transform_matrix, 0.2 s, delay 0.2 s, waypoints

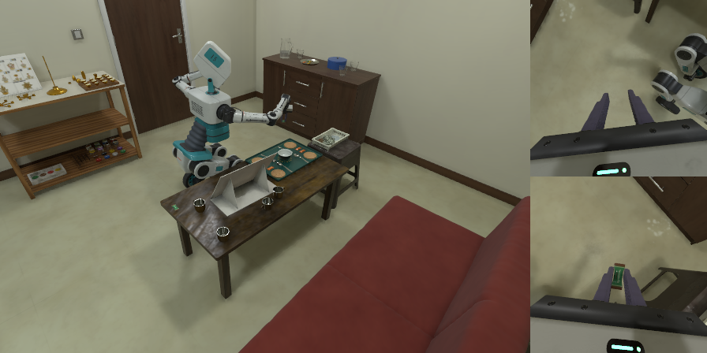R 660 -153 107, 26 31 -91, 76 -65 0, 24. L 336 328 218, 18 -19 -96, -71 -71 0, 45. Base. Camera -1009 -1870 1245, 53 61 -59, 77 -64 2
right matrix: 0.592 0.762 0.263 0.660 0.698 -0.648 0.306 -0.153 0.403 0.003 -0.915 0.107; gripper: 0.024
left matrix: 0.682 -0.708 0.184 0.336 -0.683 -0.706 -0.187 0.328 0.262 0.001 -0.965 0.218; gripper: 0.045
base: 0.000 0.000 0.000

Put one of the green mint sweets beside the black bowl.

right matrix: 0.585 0.767 0.263 0.660 0.701 -0.641 0.312 -0.154 0.408 0.002 -0.913 0.106; gripper: 0.000
left matrix: 0.688 -0.701 0.184 0.336 -0.677 -0.713 -0.183 0.328 0.260 0.001 -0.966 0.218
base: 0.000 0.000 -0.195
